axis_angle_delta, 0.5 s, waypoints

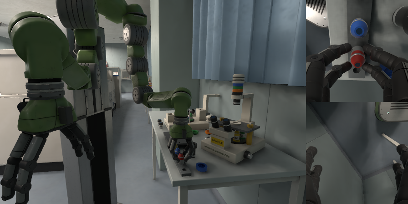R 232 -447 1006, 0 0 -100, 0 100 0, 126, tips 18 -74 147, 18 74 147, -18 74 147, -18 -74 147. L 393 -12 842, 0 -1 -100, 87 50 0, 18, tips 18 17 146, 18 -17 147, -18 -17 147, -18 17 146. Base. Camera 530 -648 1195, -38 91 -17, 93 38 -2

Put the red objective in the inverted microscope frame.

right position: 0.0 0.0 0.0
left position: 0.0 0.0 0.0; gripper: 0.1; thumb: 0.0 -0.9 0.0; index: 0.0 0.9 0.0; middle: 0.0 0.9 0.0; ring: 0.0 -0.9 0.0
base: 0.0 0.0 0.0
